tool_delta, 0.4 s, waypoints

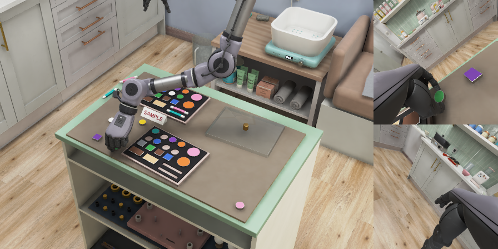R -140 1119 2164, 0 100 0, -97 0 23, 96, tips 15 -12 123, 26 105 124, 5 106 125, -16 106 122, -40 102 103. L -245 1198 1274, 0 100 0, 54 0 84, 14, tips 15 -25 124, 22 -66 126, 5 -44 74, -11 -40 66, -27 -38 59. Base. Camera 1222, 0 65 76, 100 0 0

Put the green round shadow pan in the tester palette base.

R500500500 L500500500500500498486t501494498i500509497m500500497r500500497l500500498 B500500500
